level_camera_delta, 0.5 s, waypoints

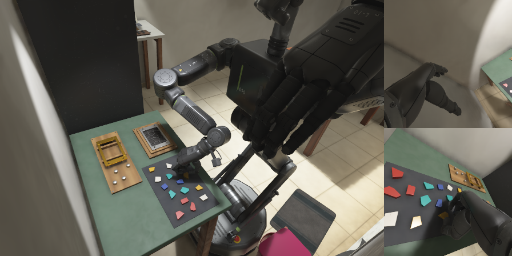R 20 740 581, -3 100 0, -100 -3 -5, 12, tips 17 28 106, 18 66 107, 6 43 74, -10 40 66, -22 39 60. L 133 178 230, 0 100 0, 85 0 52, 96, tips 15 12 123, 21 -106 124, 4 -106 125, -13 -107 122, -28 -104 102. Base. Camera 756, 4 65 76, 100 -6 0

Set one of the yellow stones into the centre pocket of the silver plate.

R500508502500500500499t500499499i500500500m500500500r500500499l500500499 L500500500500500500500 B500500500
